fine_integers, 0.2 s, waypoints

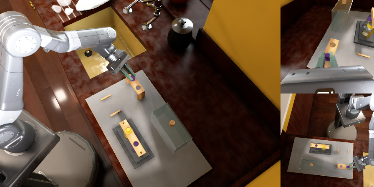R 586 -275 108, 2 -75 -66, -100 -2 0, 15. Camera 170 -614 1031, 35 25 -90, 57 -82 0
58594,-27504,10771,17357,-17070,7891,1516

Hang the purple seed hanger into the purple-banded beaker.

58506,-27471,15237,17387,-17055,7794,1030
